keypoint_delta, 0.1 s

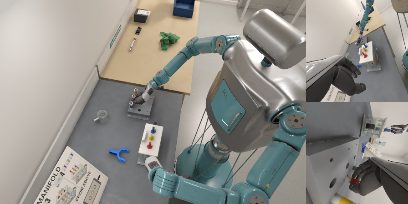R -53 1007 838, -83 54 10, -12 0 -99, 13, tips 15 31 124, 24 60 125, 7 59 125. L 52 855 319, 0 100 0, 41 0 -91, 28, tips 15 -25 125, 21 -68 125, 4 -69 125. Base. Camera 1066, 5 77 63, 100 -6 0

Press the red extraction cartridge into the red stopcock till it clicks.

R500500500498500487502500514t500506498i500498500m500498500 Lt500500500i500500500m500500501 B500500500
